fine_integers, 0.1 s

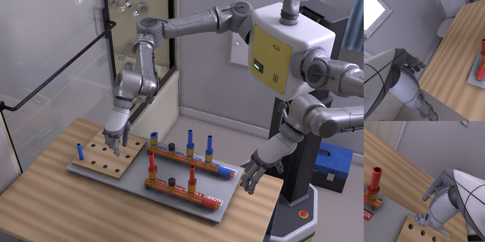R 771 12 173, 0 2 -100, 82 57 1, 20, tips 14 25 134, 17 76 136, 7 46 78, -11 44 71. L 525 456 304, 0 0 -100, -100 0 0, 104, tips 9 10 133, 25 -112 135, 6 -113 135, -11 -113 131. Base. Camera 1162 1071 1230, -39 -66 -64, -86 52 0
77106,1215,17325,-14622,-27762,-245,1957,1443,2525,13383,1658,7610,13565,706,4592,7801,-1054,4353,7089,52501,45639,30379,22193,-22196,-14,10370,877,992,13309,2490,-11246,13485,647,-11257,13531,-1137,-11322,13130,0,0,0

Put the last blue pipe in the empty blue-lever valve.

79974,-3324,16429,-14622,-27747,-95,1935,1423,2465,13374,1626,7625,13519,706,4701,7983,-1057,4354,7103,52485,45671,30386,22193,-22195,-3,10370,877,991,13309,2492,-11246,13485,646,-11256,13531,-1140,-11322,13130,9,-10,1
